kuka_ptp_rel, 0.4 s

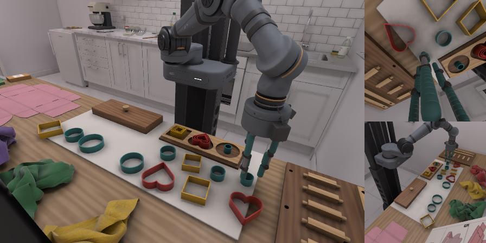R joints -7 -52 54 73 -16 62 32, 449 417 59, -1 1 -100, 17 -99 -1, 42. Torso joints 745. Camera 901 440 437, -76 -41 -50, -49 87 4

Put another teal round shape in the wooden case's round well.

PTP_REL {A1 0.02, A2 0.10, A3 0.85, A4 -0.20, A5 0.26, A6 -0.77, A7 0.10}
